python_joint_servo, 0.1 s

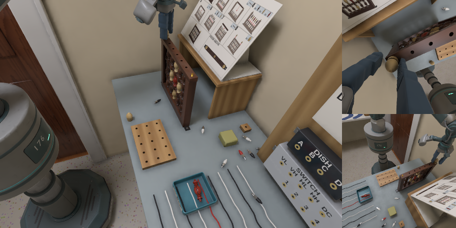R joints -34 51 57 0 72 -120, 621 396 291, -1 0 -100, -44 -90 0, 40. Torso joints 269. Camera 591 -421 690, 6 67 -74, 100 -6 4
arm.servo_j([-0.589, 0.887, 0.999, 0.005, 1.258, -2.097])
arm.gripper.move(0.040)
torso.move(0.269)

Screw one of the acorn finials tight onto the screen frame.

arm.servo_j([-0.584, 0.905, 0.963, -0.002, 1.276, -2.563])
